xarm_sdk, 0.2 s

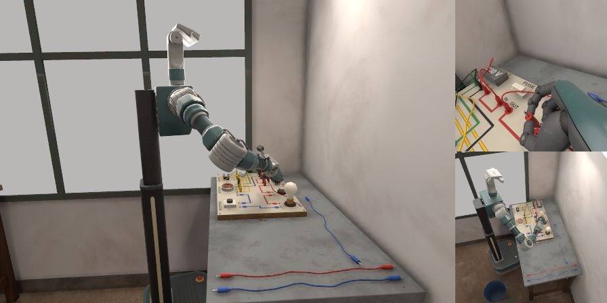R 459 -103 898, -13 71 -69, 98 18 0, 1, tips 20 35 106, 23 55 109, 6 45 63, -10 43 56, -22 42 50. Base. Camera -76 -1246 1323, 27 94 -22, 96 -28 -2
arm.set_servo_cartesian([458.9, -102.7, 898.4, -179.9, -46.3, 100.3])
arm.set_gripper_position(6)
arm.move_thumb(19.5, 34.6, 106.0)
arm.move_index(22.7, 55.2, 108.9)
arm.move_middle(6.3, 45.3, 63.0)
arm.move_ring(-10.1, 43.5, 55.6)
arm.move_little(-22.3, 41.9, 50.4)
base.move(0.0, 0.0, 0.0)

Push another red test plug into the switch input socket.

arm.set_servo_cartesian([446.5, -114.7, 929.6, -182.9, -39.4, 117.4])
arm.set_gripper_position(0)
arm.move_thumb(21.9, 45.1, 101.4)
arm.move_index(20.6, 43.4, 101.0)
arm.move_middle(6.3, 45.4, 63.1)
arm.move_ring(-10.2, 43.7, 55.5)
arm.move_little(-22.0, 42.0, 50.3)
base.move(0.0, -0.1, 0.0)
